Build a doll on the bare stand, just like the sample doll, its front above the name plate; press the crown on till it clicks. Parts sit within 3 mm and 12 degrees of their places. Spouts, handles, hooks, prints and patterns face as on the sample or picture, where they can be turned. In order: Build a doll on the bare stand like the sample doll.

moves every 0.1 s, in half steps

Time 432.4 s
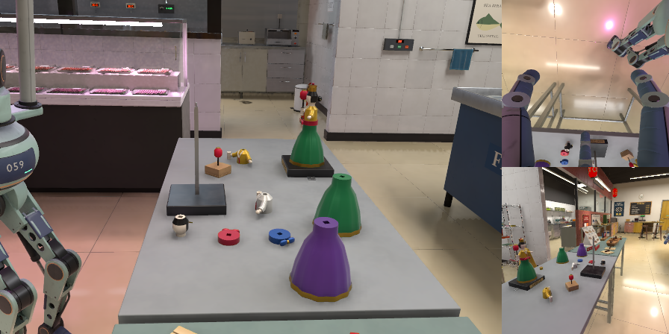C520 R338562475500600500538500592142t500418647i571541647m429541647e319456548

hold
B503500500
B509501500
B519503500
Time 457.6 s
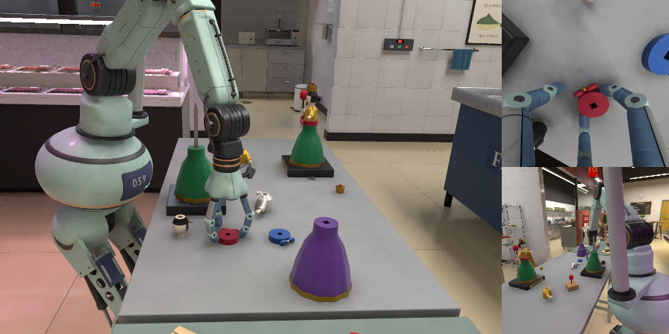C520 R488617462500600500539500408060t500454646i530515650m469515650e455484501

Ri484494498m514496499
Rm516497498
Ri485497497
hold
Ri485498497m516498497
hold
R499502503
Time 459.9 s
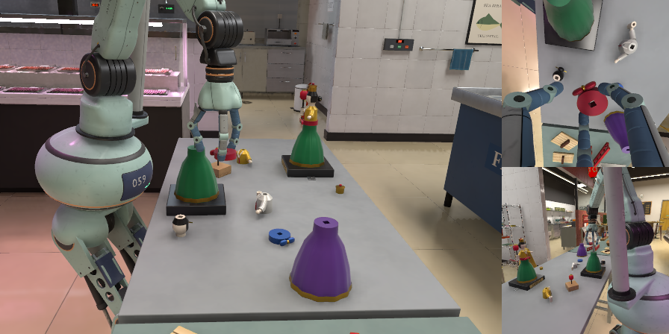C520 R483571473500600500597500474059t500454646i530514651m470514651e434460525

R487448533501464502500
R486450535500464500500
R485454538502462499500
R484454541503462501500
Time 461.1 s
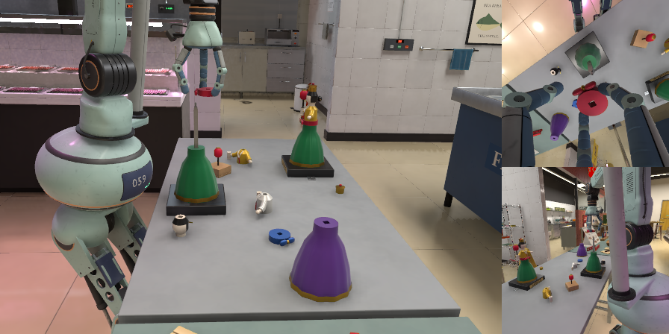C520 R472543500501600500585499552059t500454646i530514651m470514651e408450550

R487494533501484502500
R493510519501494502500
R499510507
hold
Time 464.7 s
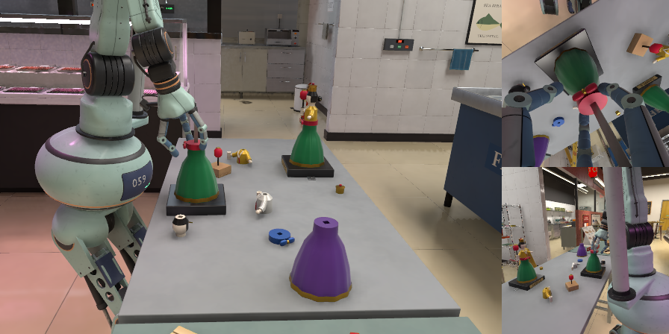C520 R464579504529593521576464554059t500454646i530514651m470515652e419452539

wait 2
Ri509505500m491505500
Ri516509500m484509500
Ri517510500m483510500
Ri512508498m488508498
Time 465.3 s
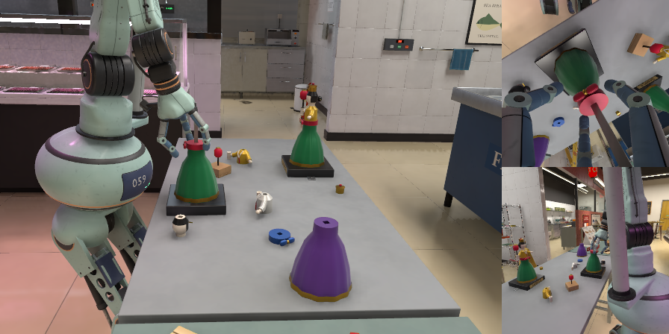C520 R464579504529593521576465554077t500454646i542521652m458522652e419452538

Ri501503497m498503497
Ri498501497
Ri496500497m504499497
Ri497500498m504499498
Rm503499498
hold
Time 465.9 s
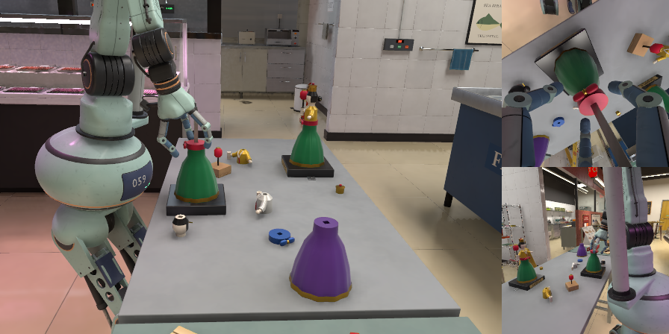C520 R464579504529594520576465554077t500454646i541524647m459523647e419452538

hold
R500490500t500503500i496498499m504498499
R500474500t500512499i485491497m515492497
R500450500t500504500i495497499m505497499
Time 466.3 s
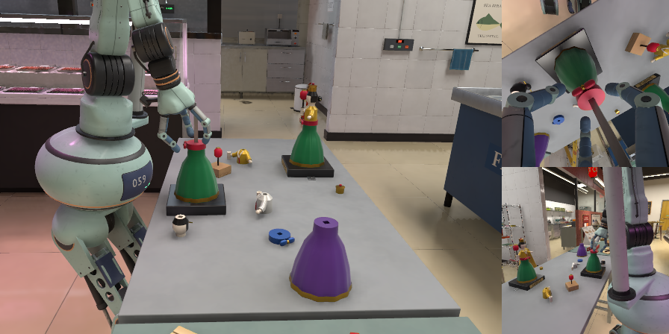C520 R464575504529594520576465554061t500461646i533519646m467519645e417452541

R501430502t500499500i501500500m499501500
R500410500
R499402503i504502501m496502501
R500416520m498501501
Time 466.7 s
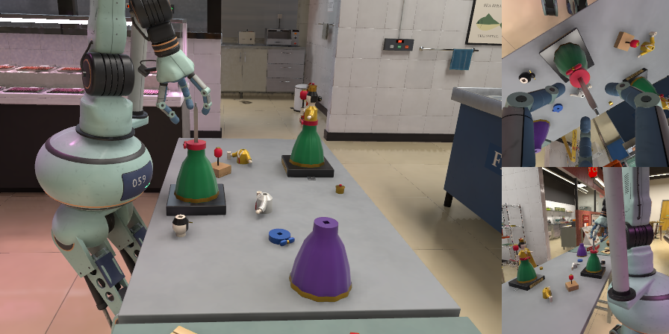C520 R464558504529594520576465555068t500457646i537521646m464521646e409450553

R503440540499498503500
R506470570496496506500
R508498593496494506500
R507518605496494506500
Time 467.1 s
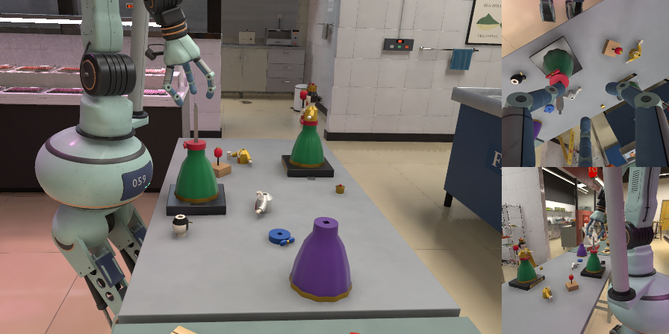C520 R465551522524595518576470558070t500457646i537521647m463522647e396451563

R507530605496494506500
R511534601496496506500
R516536601494496507500
R522538600494494507500
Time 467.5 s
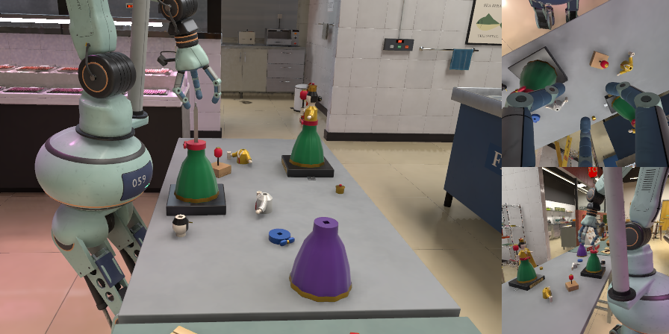C520 R467557541519597514576476561070t500457646i537521647m463522647e384452555

R529540601497494508500
R537540598497494508500
R544540594496496506500
R550540594496496506500
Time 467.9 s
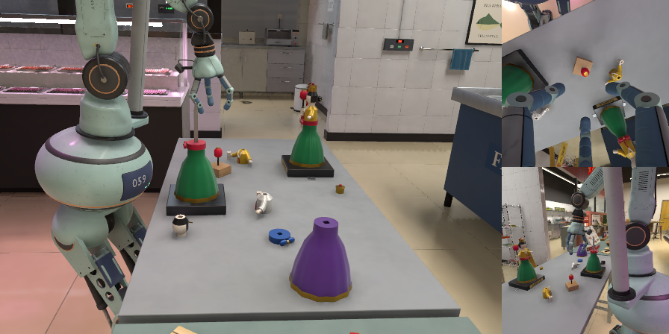C520 R474566562513599510574484565070t500457646i537521647m463522647e399450544

R555540589496494506500
R559542585496494506500
R559546580496496506500
R559554574496496506500
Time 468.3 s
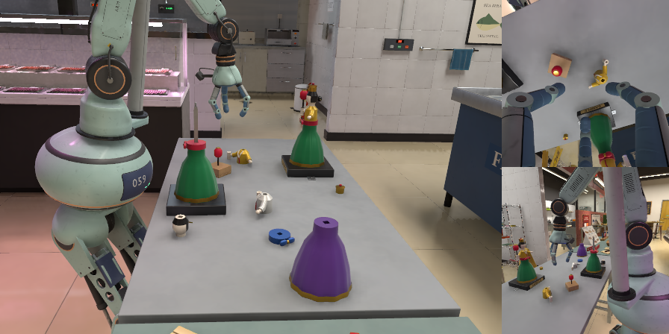C520 R486575580507600506573490568070t500457646i537521647m463522647e424453549

R555566571494494507500
R548580560494494507500
R537590547496496506500
R524588528497496504500
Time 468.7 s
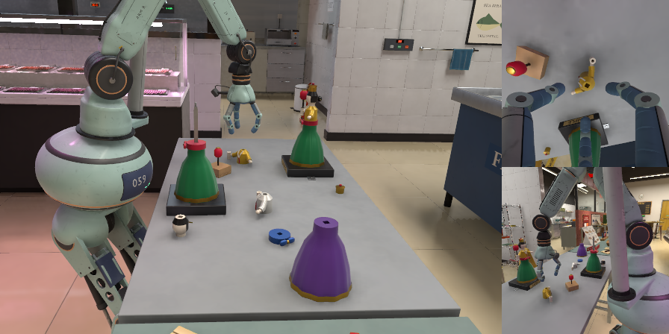C520 R497593594501600501570498571070t500457646i537521647m463522647e447462562

R513574514496498502500
R504548505
R500524500
hold
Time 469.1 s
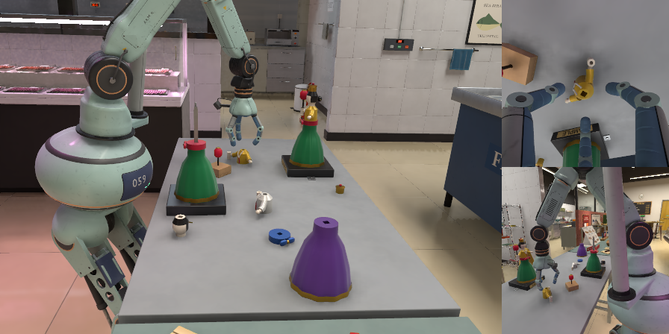C520 R498602595501600500570500572070t500457646i537521647m463522647e455468567

hold
hold
R501514497t500504501i495498500m504497500
R505528496501500502500
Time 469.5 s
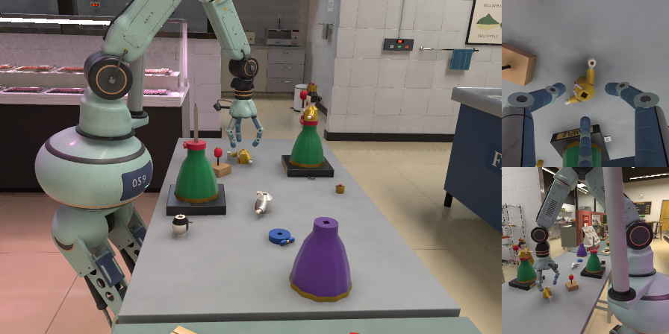C520 R498604595501600500570500572066t500459647i536521647m464521647e456469567

R505546496t500505500i495498500m505497500
R505556497t500504499i496497499m505498499
R504544498t500513496i485491495m515491495
R500528500t500505499i494496498m506497498
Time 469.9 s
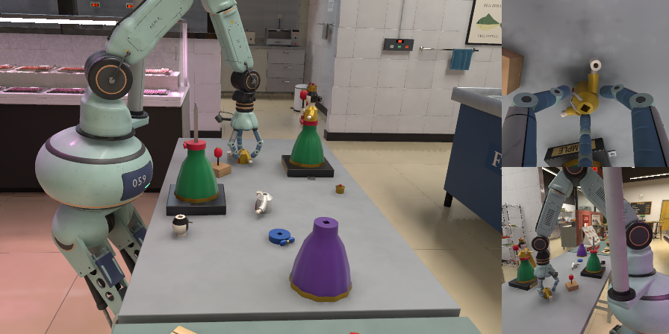C520 R499614594500600500570500572045t500468645i526515645m474515645e463475570

R500512500t500499501i502501501m498501501
hold
R500500500
hold
hold
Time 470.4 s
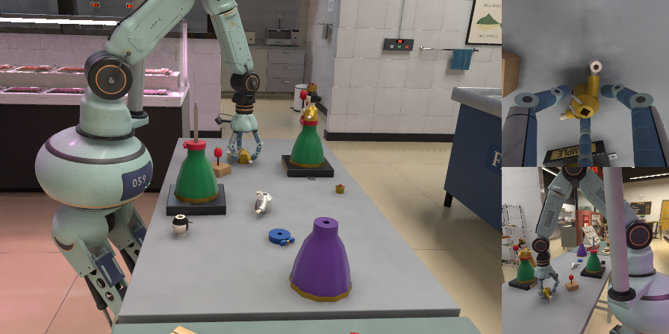C520 R499615594500600500570500572055t500465647i531518647m469518647e464476570

hold
Rt500511500i490494500m510494500
Rt500504499i495497499m505497499
Rt500504500i497498500m503498500
Rt500505500i496498500m504498500
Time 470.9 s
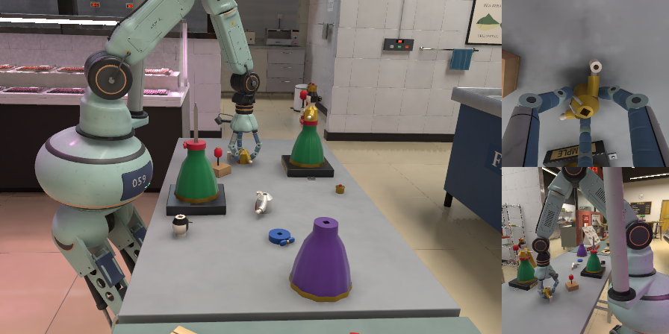C520 R499615594500600500570500572043t500470646i526515646m475515646e464476570

Rt500504500
Rt500505500
Rt500504499i495497498m505497498
Rt500510496i487493494m513493494
Rt500515493i480488490m520488490
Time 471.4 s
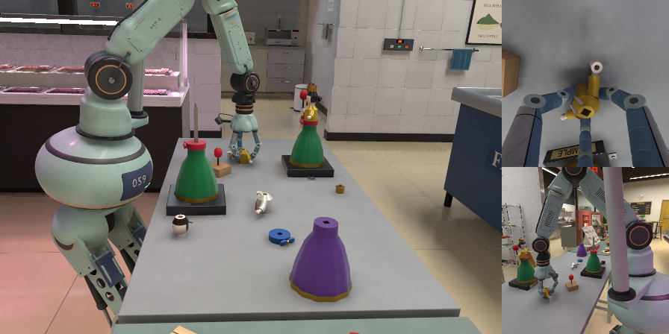C520 R499615594500600500570500572037t500474647i523513646m477513646e464476570

Rt500516493i480488490m520488490
hold
hold
R500488500
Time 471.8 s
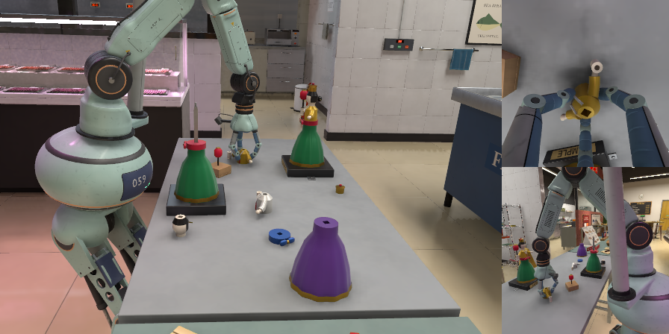C520 R499615594500600500570500572035t500475646i522513646m478513646e464476570

R500474500
R498454496
R496434491500504500500
R492418473500510500500
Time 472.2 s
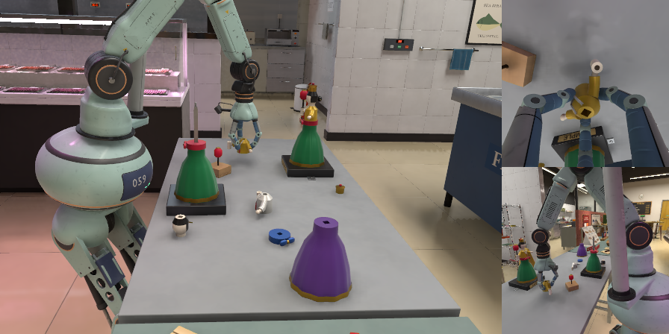C520 R498603592500600500571499570035t500475646i522513646m478513646e457470567

R484414452499514503500
R479420437499518503500
R478426429500518500500
R477430422500518500500
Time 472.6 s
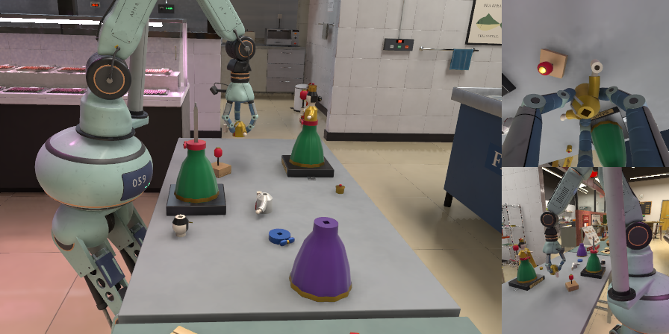C520 R494586578500600501580499560035t500475646i522513646m478513646e442459556

R475434419498520501500
R475440419498520501500
R475442417498520501500
R474440415498518501500
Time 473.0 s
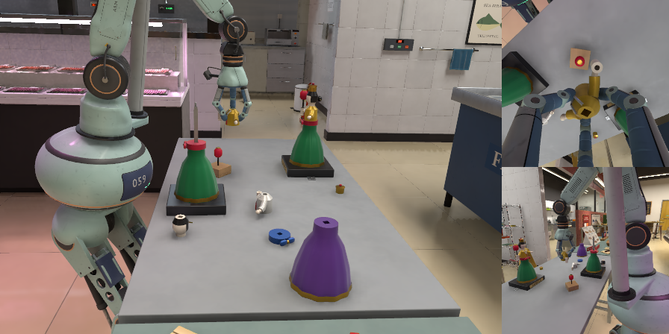C520 R488572560501600501588499548035t500475646i522513646m478513646e425453548

R473440413498518501500
R474442415498518501500
R476442414498520501500
R476442414498520501500
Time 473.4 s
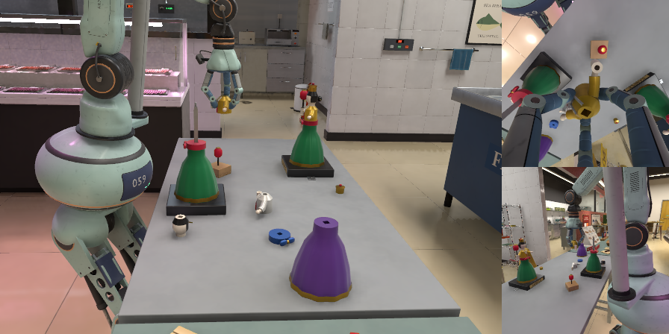C520 R482559542501600501594499535035t500475646i522513646m478513646e409450546

R476442414498518501500
R476442414499518503500
R476442414499520503500
R476442414496520502500
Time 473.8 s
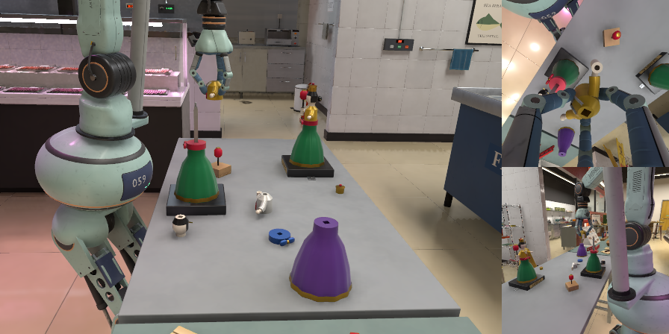C520 R477546523501600502598499521035t500475646i522513646m478513646e401450550

R476444414496518502500
R475456417498516501500
R479472426498512501500
R487494449498508501500
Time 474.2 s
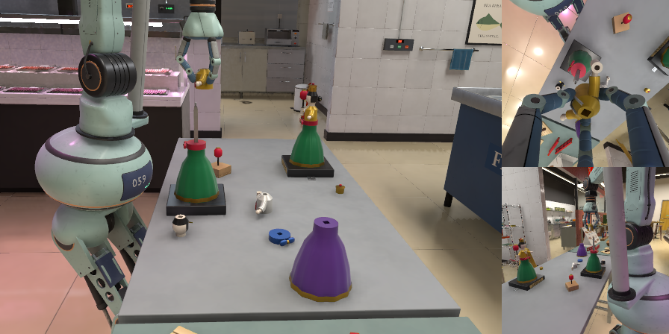C520 R472538509501600501599499511035t500475646i522513646m478513646e402450553

R494510472
R498512490
hold
R499500498498500501500
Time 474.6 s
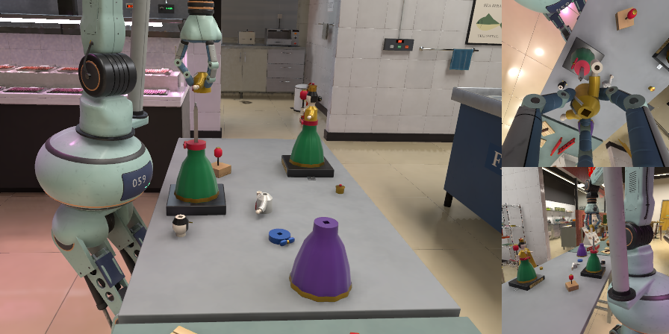C520 R471540505500600500600500510035t500475646i522513646m478513646e403450553

hold
hold
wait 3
R487506506
R476514511
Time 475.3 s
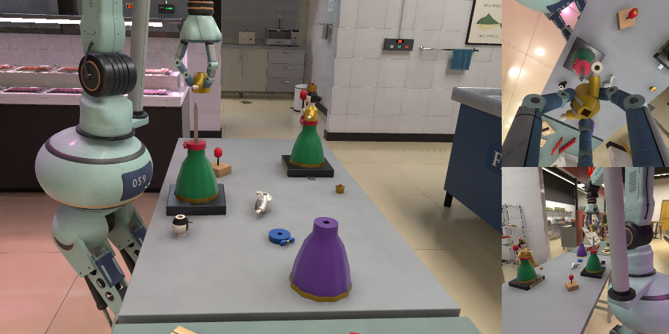C520 R470540505500600500600500510035t500475646i522513646m478513646e403450553

R478528510
R487540506
R496536502
R500526500
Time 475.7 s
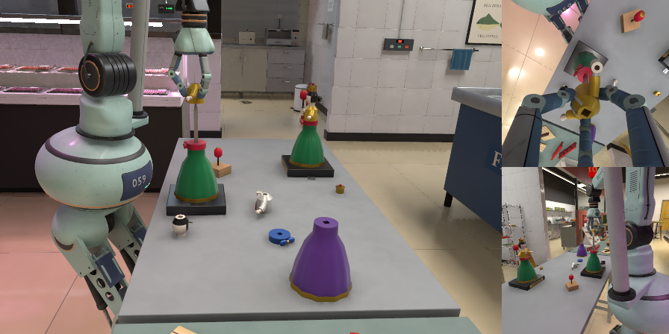C520 R467547506500600500600500510035t500475646i522513646m478513646e402450554

R500520500
R500516500i482487490
R500510500
hold
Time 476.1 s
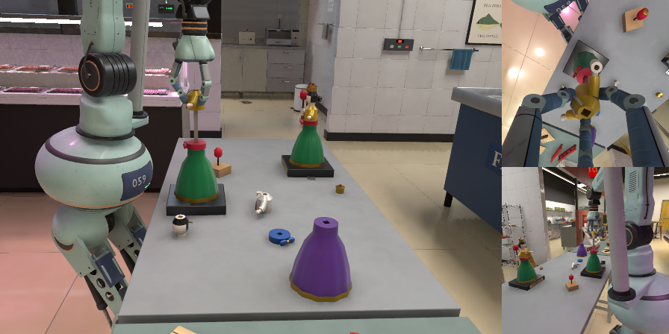C520 R467551506500600500600500510035t500475646i523513646m478513646e404450553

hold
hold
R500510500
R500524500
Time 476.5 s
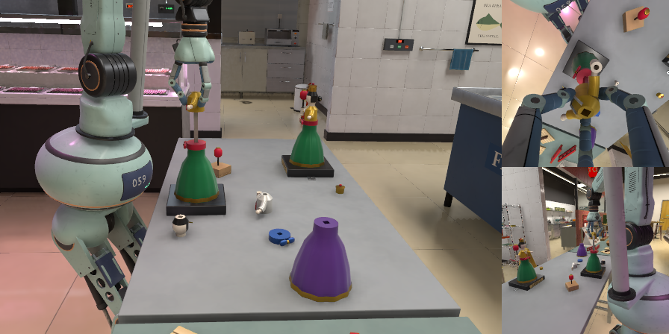C520 R467553507500600500600500510035t500475646i523513646m478513646e404450552

R500548500
R500568500
R500574500
R500570500
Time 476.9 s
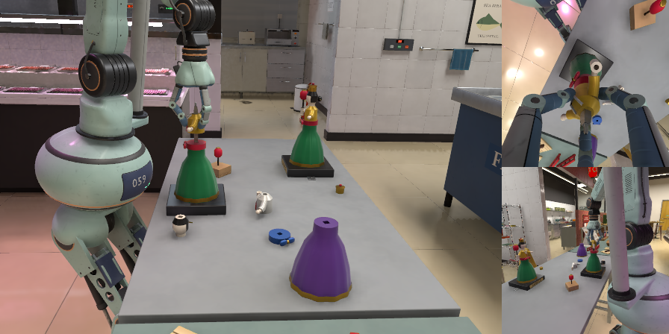C520 R467567506500600500600500510035t500475646i523513646m478513646e411450548

R500548500
R500526500
R500510500i481489490m518488490
hold
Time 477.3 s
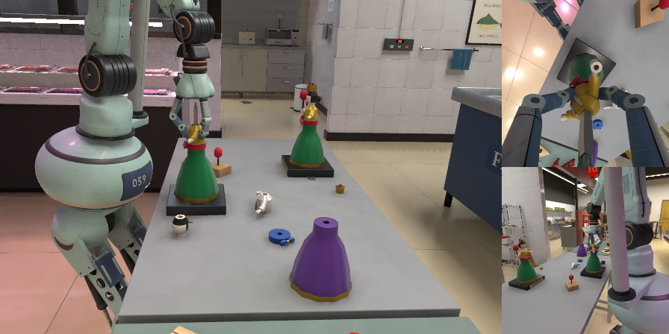C520 R467572506500600500600500510035t500475646i523513646m478513646e415451545

hold
Rt500508497i490494496m510494496
Rt500501500i500499500m501500500
Rt500498500i502501500m498501500
R500502500t500496500i504502500m497502500
Rt500492500i506504500m494504500
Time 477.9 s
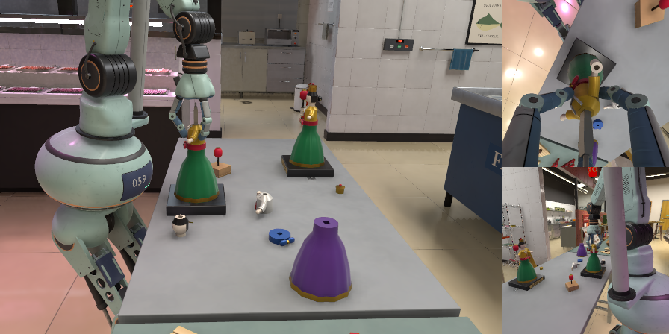C520 R467572506500600500600500510042t500471646i525514646m475514646e415451545

Rt500492500i506504500m493504500
Rt500495500i504502500m495503500
Rm498501500
hold
hold
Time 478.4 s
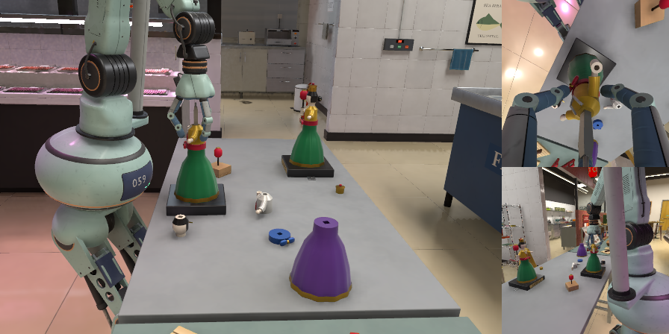C520 R467573506500600500600500510054t500465646i530517646m470518646e415451545

R500488500t500496500i504503500m496502500
R500474500
R500454500t500496500
R504442494500496500500
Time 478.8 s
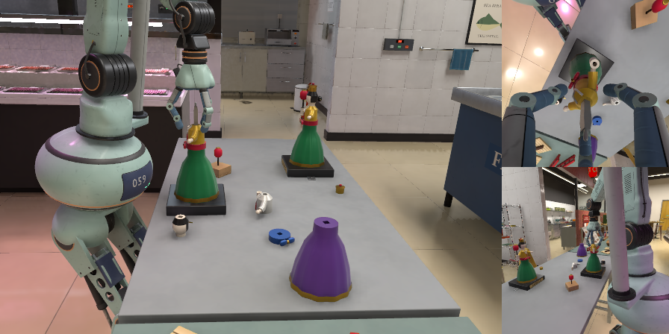C520 R467565506500600500599500510062t500461646i534520646m466520646e411450547

R513452476500488500500
R524472456500478500500
R533492438500470500500
R534508431500464500500
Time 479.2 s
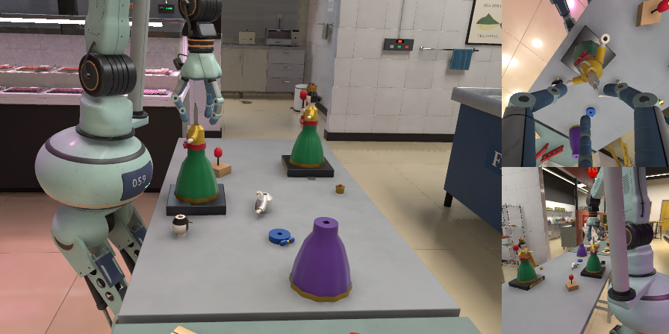C520 R471560498501600500597499525063t500460646i534520646m466520646e414451545

R525514426500460500500
R514516425500460500500
R496518425498462501500
R477520427498462501500
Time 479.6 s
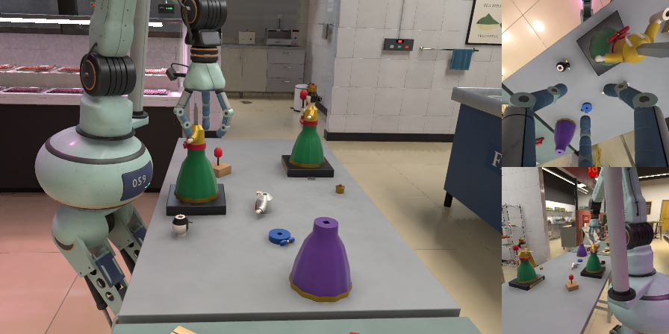C520 R474563481500600501585500552063t500460646i534520646m466520646e424454535

R463522435497462499500
R456528443497462499500
R461544454498460501500
R469562466498460501500
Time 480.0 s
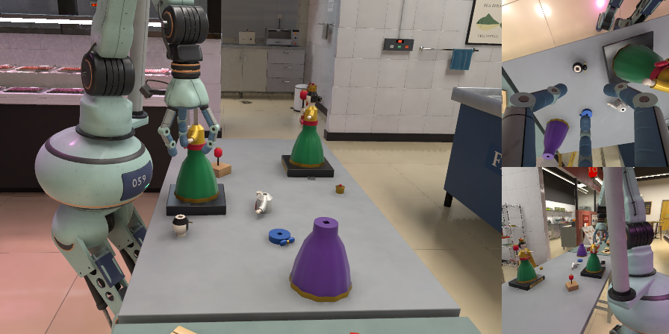C520 R466570469500600501566499575063t500460646i534520646m466520646e427457527

R477572475498460501500
R483576483500462500500
R490578489500460500500
R495578494498462501500
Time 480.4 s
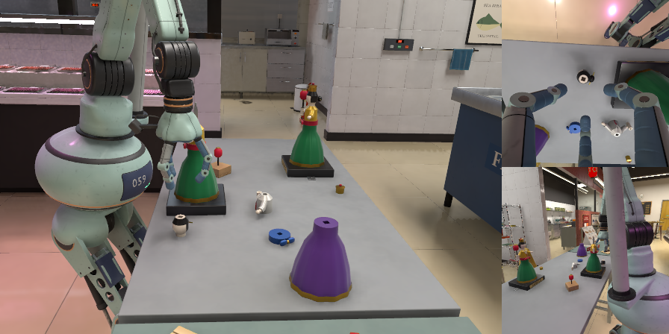C520 R462587464500600501541499591063t500460646i534520646m466520646e433462517

R496574497498470501500
R497566499500478500500
R499542498499488498500
R499520498497496499500
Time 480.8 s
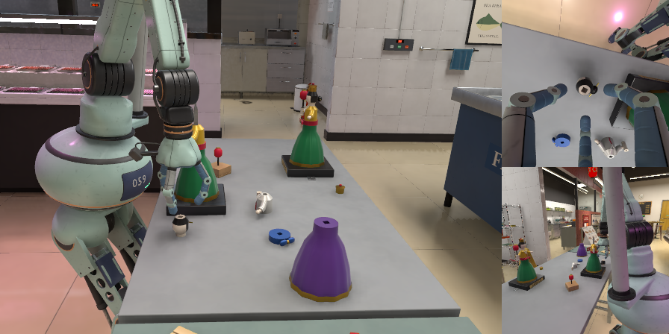C520 R462601464500600500524500597063t500460646i534520646m466520646e438468509

R498508501
R501502502500500500500
hold
R500500500
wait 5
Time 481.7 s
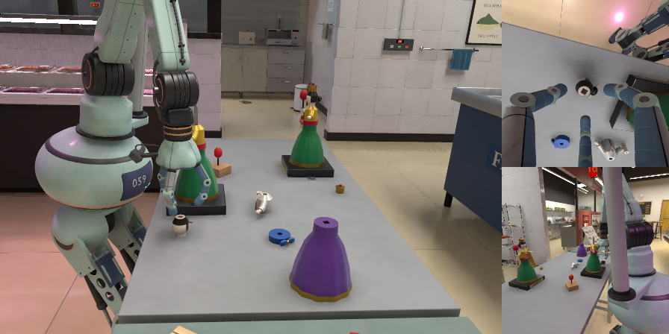C520 R462602464500600500524500597063t500460646i534520646m466520646e438468509

R501512497t500502500i498499500m502499500
R501526497t500507499i491495498m509495498
R501542497t500502500i497498500m503498500
R501552497t500509498i490494497m510494497
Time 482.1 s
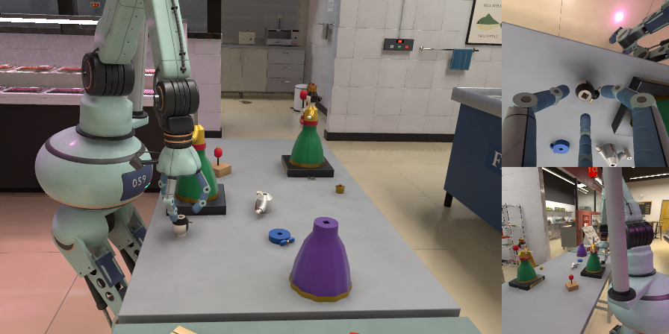C520 R462607463500600500524500597052t500465646i529517645m471517646e440471505

R499544498500498500500t500499501i502501501m498501501
R500526500
R500512500
hold
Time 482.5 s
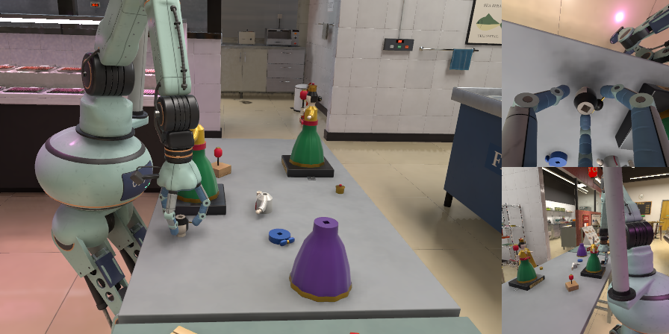C520 R462613463500600500523500597053t500465647i530517646m471517646e443475501

hold
hold
Rt500513500i490494500m510494500
hold
Rt500513499i490494500m510494500
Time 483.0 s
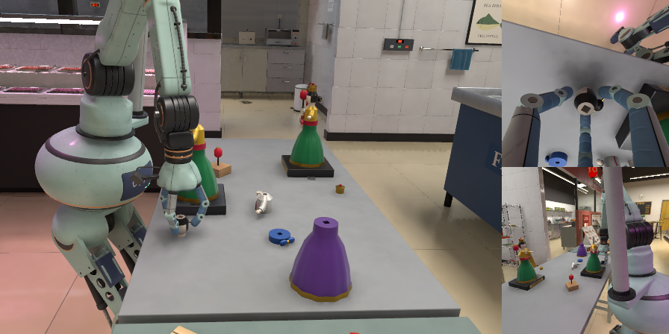C520 R462614463500600500523500597040t500473647i525514647m475514647e443475501

Ri496498500m505497500
Rt500501500m501499500
Rt500506498i493496497m507496497
Rt500511495i486491493m514492493
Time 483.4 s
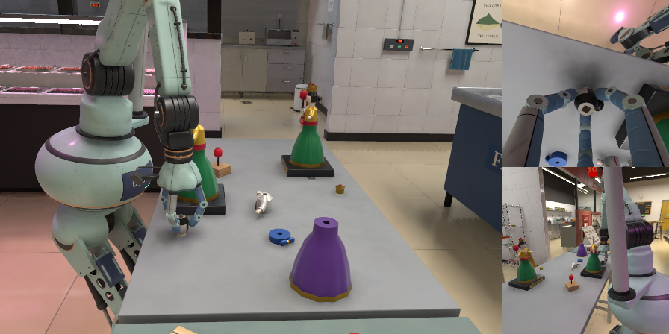C520 R462614463500600500523500597032t500477647i521513647m479512647e443475501

Rt500516493i481489490m519489490
hold
Rt500514494
hold
hold
